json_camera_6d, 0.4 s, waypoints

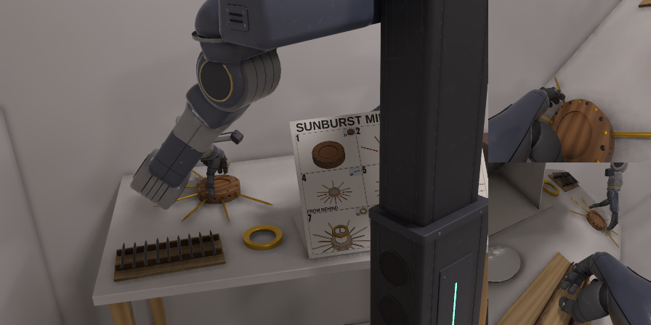R 371 -33 1513, 8 91 40, -97 17 -19, 10, tips 15 35 124, 23 59 125, 7 59 125, -10 40 66, -22 39 59. L -71 58 1498, 9 91 40, -18 41 -89, 96, tips 15 27 115, 21 -120 115, 5 -121 117, -12 -121 113, -29 -117 92. Base. Camera 1479, -9 -91 -40
{"right": {"position": [0.371, -0.033, 1.513], "rotation": [0.237, 0.369, -0.899, -0.968, 0.168, -0.187], "gripper": 0.010, "thumb": [0.015, 0.035, 0.124], "index": [0.023, 0.059, 0.125], "middle": [0.007, 0.059, 0.125], "ring": [-0.010, 0.040, 0.066], "little": [-0.022, 0.039, 0.059]}, "left": {"position": [-0.071, 0.058, 1.498], "rotation": [0.980, -0.008, -0.197, -0.177, 0.410, -0.895], "gripper": 0.096, "thumb": [0.015, 0.027, 0.115], "index": [0.021, -0.120, 0.115], "middle": [0.005, -0.121, 0.117], "ring": [-0.012, -0.121, 0.113], "little": [-0.029, -0.117, 0.092]}, "base": [0.000, 0.000, 0.000]}

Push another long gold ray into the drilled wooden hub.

{"right": {"position": [0.445, -0.047, 1.540], "rotation": [0.104, 0.395, -0.913, -0.991, 0.119, -0.061], "gripper": 0.010, "thumb": [0.015, 0.034, 0.124], "index": [0.023, 0.058, 0.125], "middle": [0.007, 0.060, 0.125], "ring": [-0.010, 0.040, 0.066], "little": [-0.021, 0.039, 0.060]}, "left": {"position": [-0.071, 0.059, 1.498], "rotation": [0.983, -0.014, -0.182, -0.161, 0.408, -0.899], "gripper": 0.096, "thumb": [0.015, 0.016, 0.121], "index": [0.021, -0.104, 0.125], "middle": [0.004, -0.102, 0.125], "ring": [-0.012, -0.104, 0.121], "little": [-0.028, -0.103, 0.103]}, "base": [0.000, 0.000, 0.000]}
